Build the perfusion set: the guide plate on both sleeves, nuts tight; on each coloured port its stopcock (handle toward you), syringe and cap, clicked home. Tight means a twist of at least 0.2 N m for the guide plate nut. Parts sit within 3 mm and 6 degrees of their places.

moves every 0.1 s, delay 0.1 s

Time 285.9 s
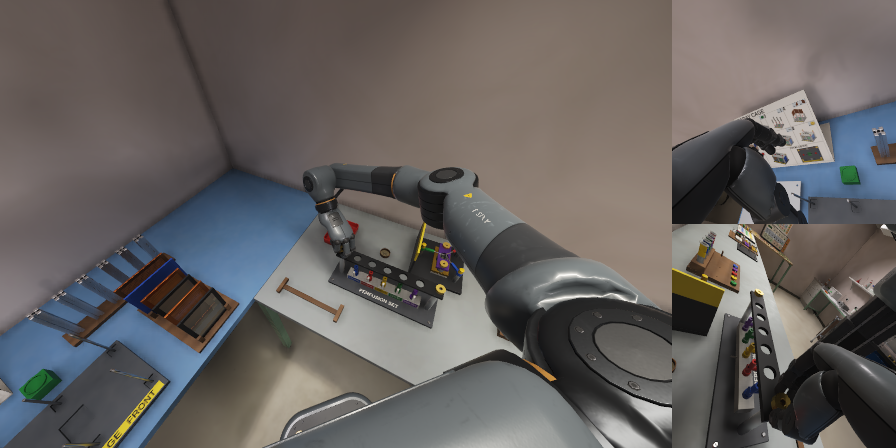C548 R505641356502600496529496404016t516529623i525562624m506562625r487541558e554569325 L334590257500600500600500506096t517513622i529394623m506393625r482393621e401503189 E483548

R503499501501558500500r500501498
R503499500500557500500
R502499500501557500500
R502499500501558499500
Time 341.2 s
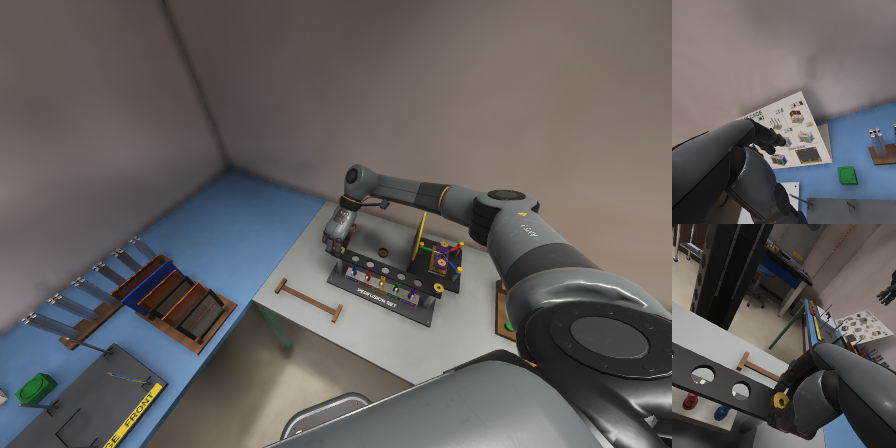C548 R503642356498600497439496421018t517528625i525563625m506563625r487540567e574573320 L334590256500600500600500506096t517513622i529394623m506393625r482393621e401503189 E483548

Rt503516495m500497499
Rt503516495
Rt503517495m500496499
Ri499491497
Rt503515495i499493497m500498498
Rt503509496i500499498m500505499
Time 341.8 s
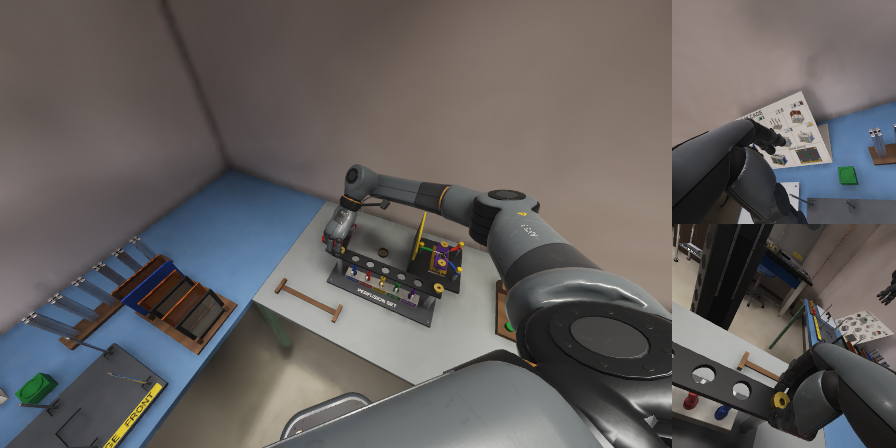C548 R503642356498600497439496421017t517529624i525563625m506563625r487540567e574573319 L334590256500600500600500506096t517513622i529394623m506393625r482393621e401503189 E483548

R499499499500498500500t503506496i500503498m500508499
R499498499500490500500t502504497i500504498m500509499 L500500500
R499496499500480501500t502503498i500504499m500505500
R498496499500469501500t501501499i500504501
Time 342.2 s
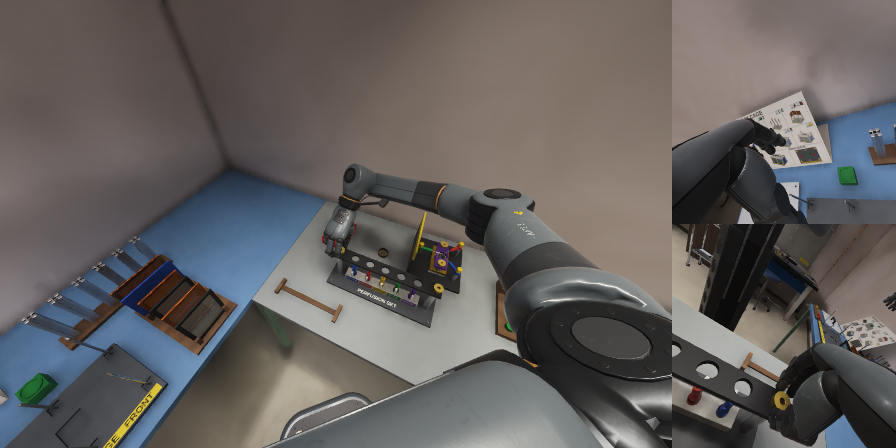C548 R503642356498600497446496416024t519529622i525567623m506572624r487540567e572573320 L334590256500600500600500506096t517513622i529394623m506393625r482393621e401503189 E483548

R498498500500458500500t500499500i500504502m500500501
R498500500500453500500m500499501
R498501500500453500500t498498501 L499501499
R500501500500468500500t498498501 L500500500
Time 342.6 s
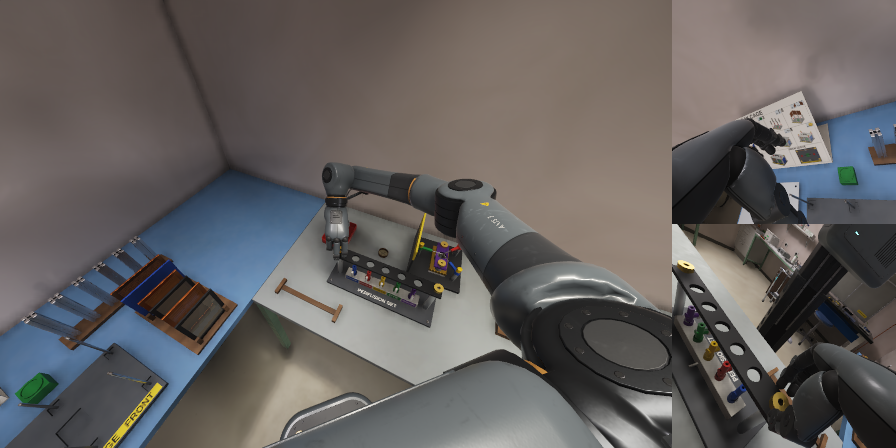C548 R503642355500600496512496401028t519527622i526572624m506572625r487540567e554570325 L335591256500600500600500506096t517513622i529394623m506393625r482393621e401503189 E483548

R501500500500486500500t498497501
Rt499496501
hold
Rt500497501i500501500m500502500
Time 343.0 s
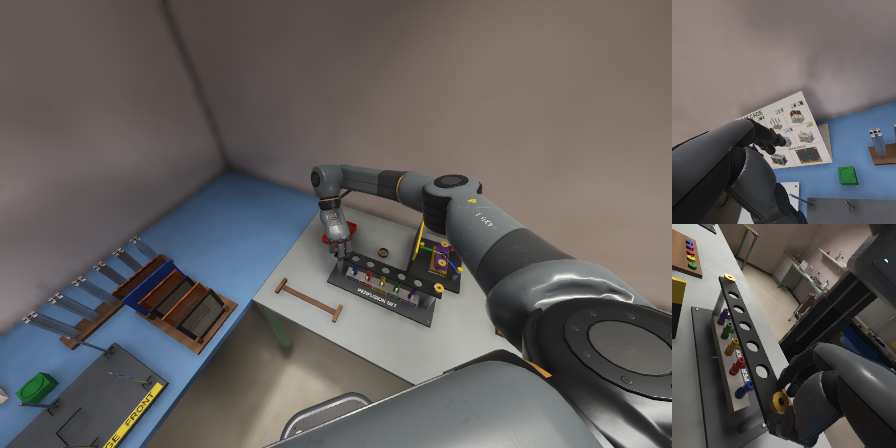C548 R503642356500600496524496403031t517523623i526572625m506571625r487540567e552569325 L334590257500600500600500506096t517513622i529394623m506393625r482393621e401503189 E483548

R500492499t500496500i500503500m500503500
R501483497
R505478488 L500500499
R511479476
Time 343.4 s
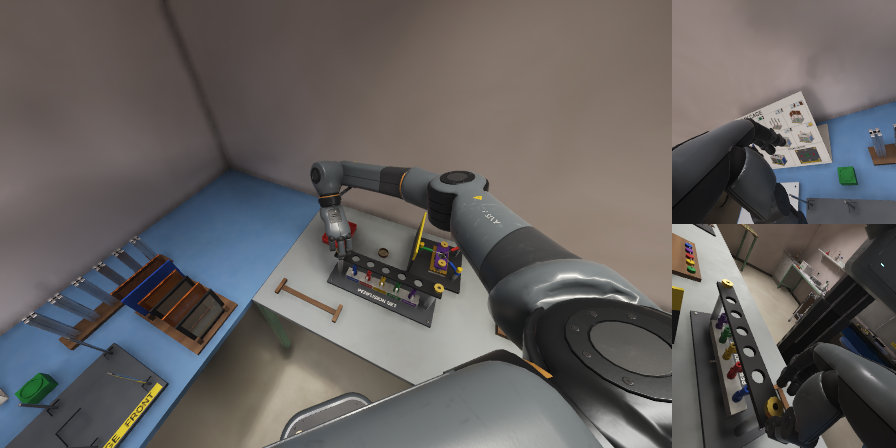C548 R504636353500600497524497403038t517519623i526575625m506574625r487540567e557566325 L335591257500600500600500506096t517513622i529394623m506393625r482393621e401503189 E483548

R516485469499500500500
R517491467
R513495471
R509496477
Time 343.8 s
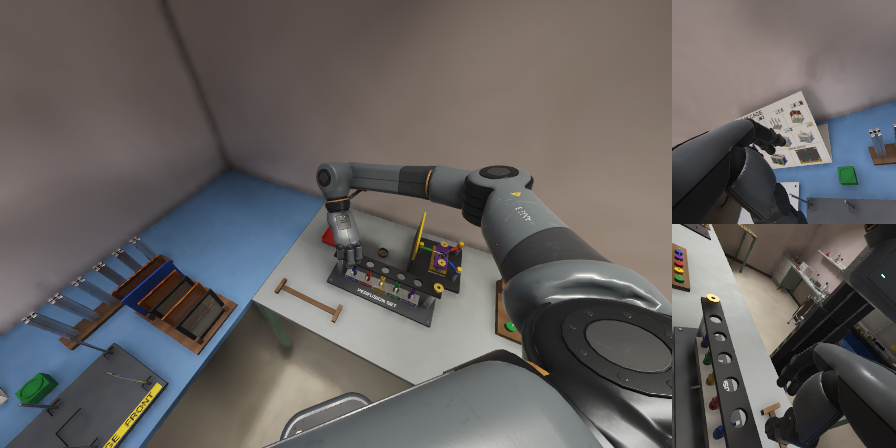C548 R510631341500600497524497403039t517519623i526575625m506574625r487540567e571564323 L334590257500600500600500506096t517513622i529394623m506393625r482393621e401503189 E483548

R505498487
hold
hold
B500500499
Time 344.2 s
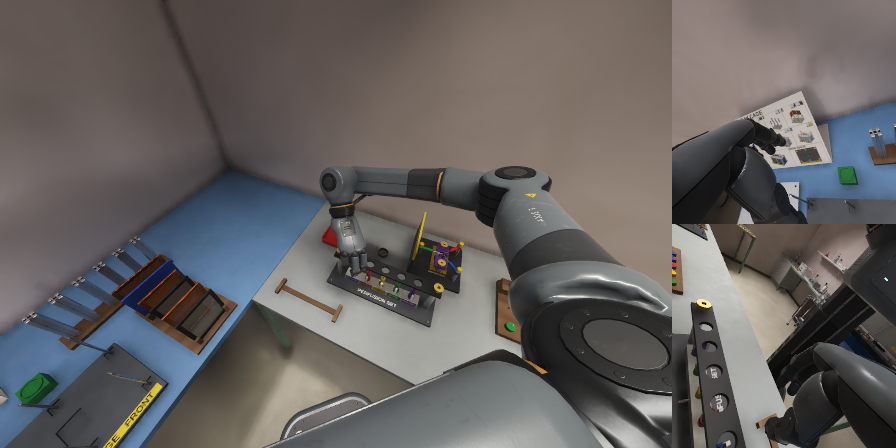C548 R511631337500600496524496403039t517519623i526575625m506574625r487540567e574563322 L334590257500600500600500506096t517513622i529394623m506393625r482393621e401503189 E483548

L500500499 B500500494
R501500499 B500500483
B500500469
L501499502 B500500455
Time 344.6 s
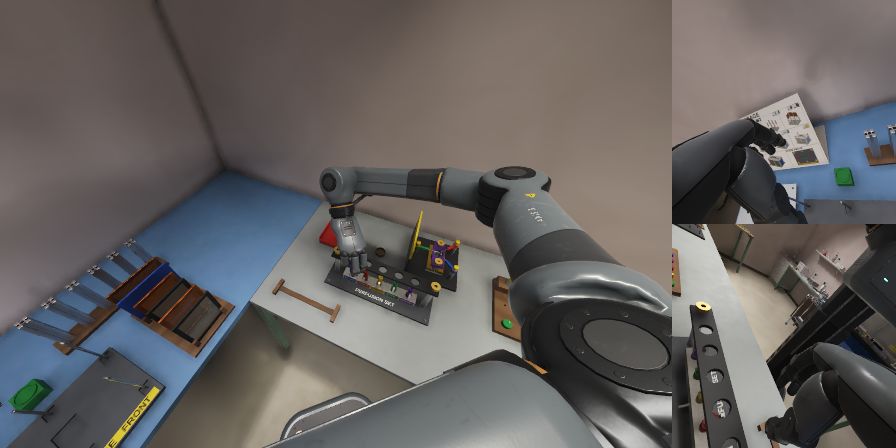C548 R512631337501600496524496403039t517519623i526575625m506574625r487540567e574563323 L335591256500600501600500506096t517513622i529394623m506393625r482393621e402503189 E483548

R502501501 L502499503 B500500444
B500500435
L501500501 B500500429
R501499500 B500500425
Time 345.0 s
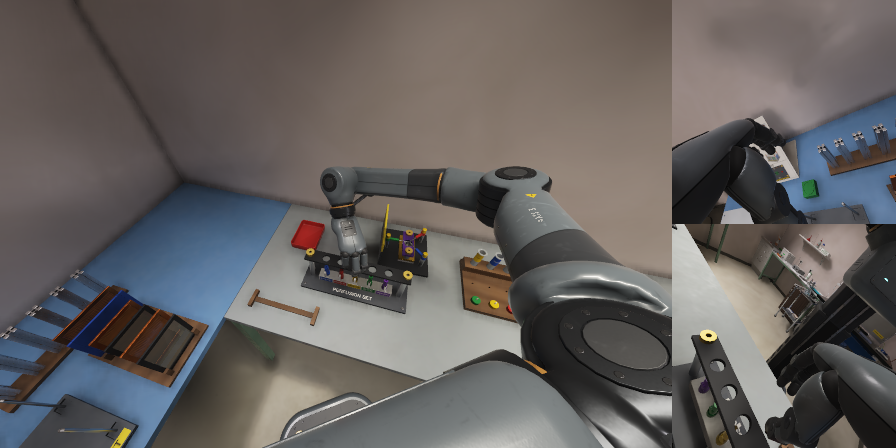C548 R512631337501600496524496403039t517519623i526575625m506574625r487540567e574563322 L335591257500600500600500506096t517513622i529394623m506393625r482393621e401503189 E483548

L500499500 B500500423
B500500425
B500500429
B500500436
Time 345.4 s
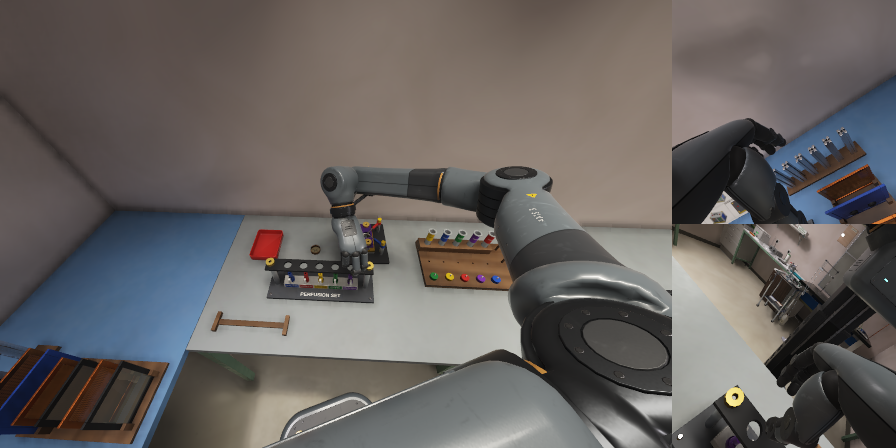C548 R512631337500600496524496403039t517519623i526575625m506574625r487540567e574563322 L334590257500600500600500506096t517513622i529394623m506393625r482393621e401503189 E483548

B500500444
L500500498 B500500455
R499500499 B500500468
L499500498 B500500483
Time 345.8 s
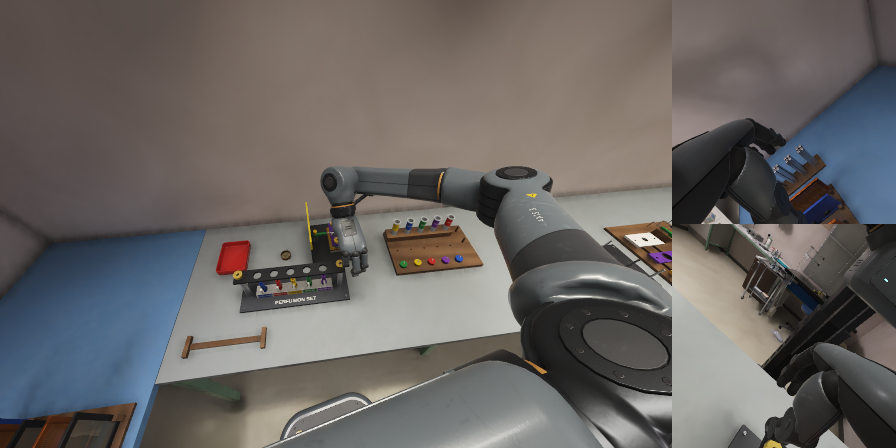C548 R512631337500600496524496403039t517519623i526575625m506574625r487540567e574563322 L335590257500600500600500506096t517513622i529394623m506393625r482393621e401503189 E483548

hold
R498500500 L499501498
hold
hold
